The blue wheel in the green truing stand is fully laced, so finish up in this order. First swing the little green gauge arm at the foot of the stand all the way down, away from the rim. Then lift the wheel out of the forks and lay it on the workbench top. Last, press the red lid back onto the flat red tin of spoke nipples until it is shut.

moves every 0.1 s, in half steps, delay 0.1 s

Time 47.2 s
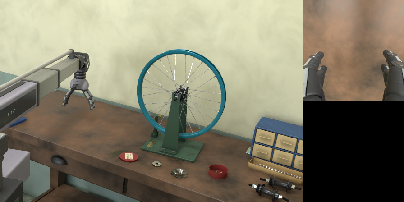C519 R422684741500600500401500512126t518426647i518574647m482574647r482426647e418622717

hold
R502500501500502500500
R507500502501504498500
R514500507504508493500
R523500509505514488500
R532498511507520486500
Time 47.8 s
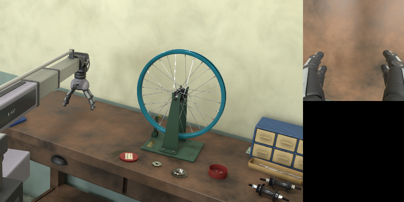C519 R423684742502600501401502515126t518426647i518574647m482574647r482426647e418622717

R538496513508524483500
R543494514512526481500
R545492513513528478500
R546490511512528481500
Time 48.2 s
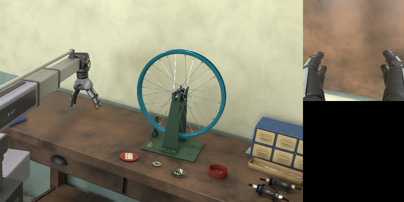C519 R432683745515599506406512532126t518426647i518574647m482574647r482426647e418622716

R546488509512528481500
R548486509513528478500
R547484505513528478500
R546482503514528480500
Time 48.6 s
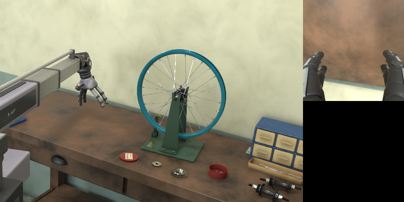C519 R442681747530595510417521551126t518426647i518574647m482574647r482426647e419622716

R546480501514528480500
R546478501515528478500
R548476500515528478500
R547474497515528480500
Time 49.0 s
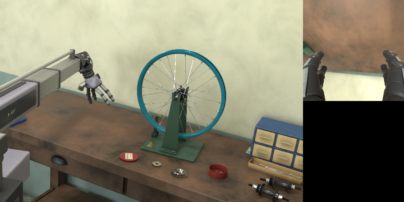C519 R452676748546588512433526569126t518426647i518574647m482574647r482426647e419622716

R544474495514528480500
R544472493515528480500
R544472493515526480500
R545470491515526480500
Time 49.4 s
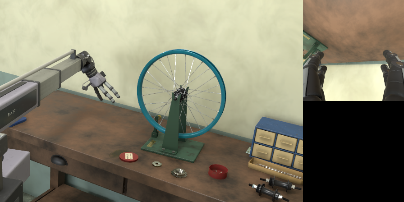C519 R462671747561579510453526584126t518426647i518574647m482574647r482426647e420622716

R545468489515526480500
R542468487515526480500
R542466487515526480500
R544466485517526479500
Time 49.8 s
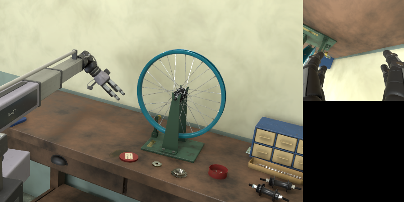C519 R472664744573568506473521594126t518426647i518574647m482574647r482426647e422622716

R543466483517526479500
R541466481515526480500
R539466484515524480500
R537468484514522482500
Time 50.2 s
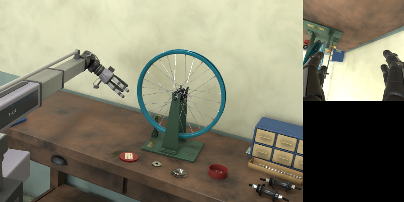C519 R481657741583556499494511599126t518426647i518574647m482574647r482426647e425622717

R531472484513518484500
R522480488509514487500
R513486493506510492500
R507492496503506495500
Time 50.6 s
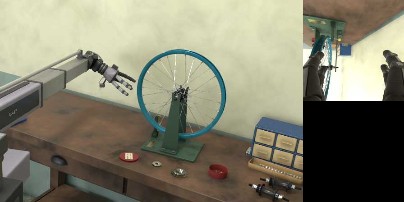C519 R487651738588547492508502600126t518426647i518574647m482574647r482426647e428622718

hold
hold
hold
R500506500
R500518500e500518498
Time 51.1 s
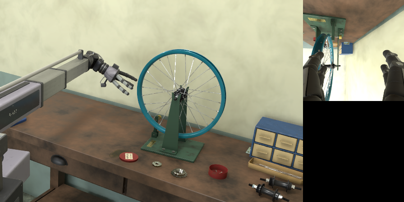C519 R489650737589545490511500599126t518426647i518574647m482574647r482426647e429622719

R500536500e500534500
R498550500e502544500
R500558500e502548500
R500558500e504546499
